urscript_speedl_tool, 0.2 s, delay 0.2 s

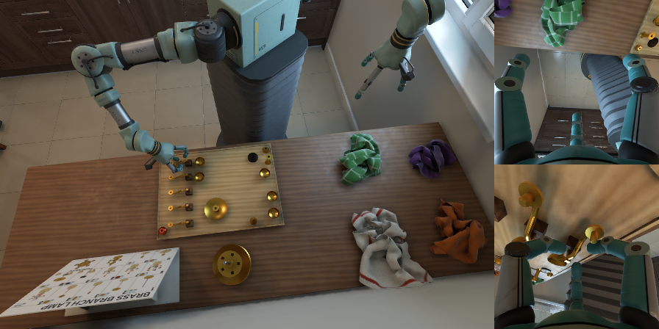R -311 967 435, 44 90 5, -12 0 99, 35, tips 0 -26 133, 22 13 133, -22 13 132. L 400 613 553, 0 100 0, -75 0 -66, 142, tips 0 82 147, 71 -41 147, -71 -41 147. Base. Camera 1010, -2 92 39, 100 2 0

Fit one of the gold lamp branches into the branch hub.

speedl(in_tool([0.000, 0.000, 0.000, 0.00, 0.00, 0.00]), a=5) # right
rq_move(192) # right
set_thumb([0.000, 0.000, 0.000]) # right
set_index([0.000, 0.000, 0.000]) # right
set_middle([0.000, 0.000, 0.000]) # right
speedl(in_tool([0.000, 0.000, 0.000, 0.00, 0.00, 0.00]), a=5) # left
rq_move(0) # left
set_thumb([0.000, 0.000, 0.000]) # left
set_index([0.000, 0.000, 0.000]) # left
set_middle([0.000, 0.000, 0.000]) # left
set_base([0.000, 0.000, 0.00])
